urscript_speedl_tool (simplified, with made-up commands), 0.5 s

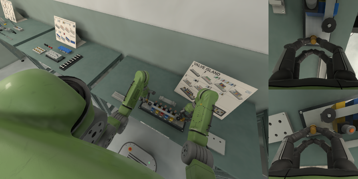R 372 716 248, -12 99 -12, -73 0 68, 12, tips 18 -14 146, 18 14 146, -18 6 143, -18 -5 143. L 87 716 399, 15 98 -9, -49 0 -87, 12, tips 19 14 146, 18 -14 146, -18 -5 143, -18 6 143. Base. Camera 784, 0 82 57, 100 0 0

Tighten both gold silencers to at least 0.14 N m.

right: speedl(in_tool([0.016, -0.031, 0.003, -0.36, -0.01, 2.06]), a=5)
right: rq_move(255)
right: set_thumb([0.000, 0.000, 0.000])
right: set_index([0.000, 0.000, 0.000])
right: set_middle([0.000, 0.000, 0.000])
right: set_ring([0.000, 0.000, 0.000])
left: speedl(in_tool([0.015, -0.030, 0.003, -0.32, 0.01, 1.84]), a=5)
left: rq_move(255)
left: set_thumb([0.000, 0.000, 0.000])
left: set_index([0.000, 0.000, 0.000])
left: set_middle([0.000, 0.000, 0.000])
left: set_ring([0.000, 0.000, 0.000])
set_base([0.000, 0.000, 0.000])
